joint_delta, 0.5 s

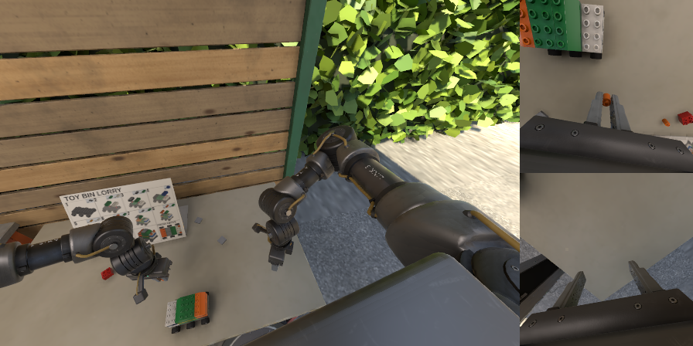R joints 81 20 -120 125 -66 -26 -43, 339 -169 151, 0 0 -100, 82 -58 0, 78. L joints 71 35 -107 108 -67 -23 -35, 418 241 114, 1 0 -100, 25 97 0, 14. Torso joints 895. Base. Camera 128 -27 815, 68 -24 -70, -33 -94 0

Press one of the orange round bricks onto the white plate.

L500490455653471433743492 B500500500
